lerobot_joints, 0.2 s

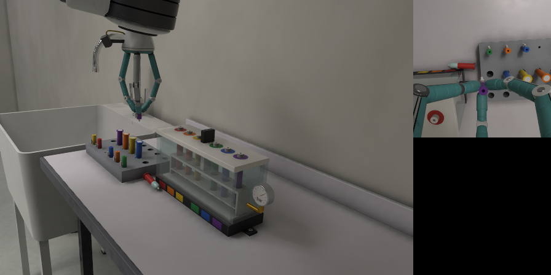R joints 71 56 -73 122 81 -97 23, 498 -230 199, 1 0 -100, 75 66 1, 7, tips 0 -9 198, 10 6 199, -8 4 198. Torso joints 485. Base. Camera -109 -895 411, 77 56 -30, 60 -80 5
{"j1.pos": 70.9, "j2.pos": 55.8, "j3.pos": -72.5, "j4.pos": 122.4, "j5.pos": 81.2, "j6.pos": -96.7, "j7.pos": 23.2, "grip.pos": 4, "thumb_x.pos": 0.0, "thumb_y.pos": -8.8, "thumb_z.pos": 198.3, "index_x.pos": 9.6, "index_y.pos": 5.6, "index_z.pos": 199.0, "middle_x.pos": -8.3, "middle_y.pos": 4.5, "middle_z.pos": 198.3, "t1.pos": 484.8, "forward.pos": 0.0, "left.pos": 0.0, "turn_left.pos": 0.0}

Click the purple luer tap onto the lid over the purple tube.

{"j1.pos": 71.8, "j2.pos": 63.2, "j3.pos": -69.7, "j4.pos": 121.5, "j5.pos": 84.6, "j6.pos": -97.6, "j7.pos": 15.2, "grip.pos": 0, "thumb_x.pos": 0.0, "thumb_y.pos": 3.4, "thumb_z.pos": 194.3, "index_x.pos": -9.4, "index_y.pos": -5.4, "index_z.pos": 190.0, "middle_x.pos": 7.7, "middle_y.pos": -3.5, "middle_z.pos": 191.3, "t1.pos": 484.8, "forward.pos": -0.1, "left.pos": 0.1, "turn_left.pos": 0.0}
